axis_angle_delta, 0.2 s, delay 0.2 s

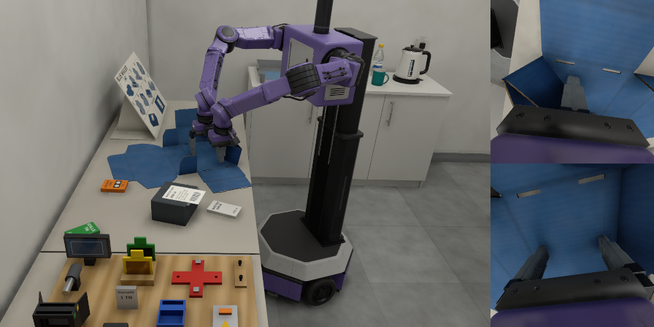R 514 7 15, 0 0 -100, -100 -5 0, 94. L 486 118 28, -2 -16 -99, 100 4 -3, 0. Base. Camera 956 1497 793, -34 -81 -47, -93 36 6

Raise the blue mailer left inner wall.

right position: 0.0 0.0 -0.7; gripper: 9.4
left position: 2.8 9.4 0.1; rotation: 0.45 0.01 0.89 12.5
base: 0.0 0.0 0.0
